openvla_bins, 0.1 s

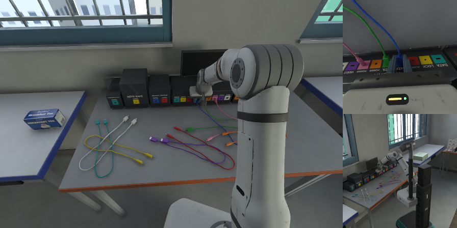R 148 -78 848, -3 37 93, -100 4 -5, 16. Base. Head 17 46. Camera 604, 0 -70 -72

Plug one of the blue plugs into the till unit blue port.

128 130 125 128 128 128 0 128 128 128 128 128
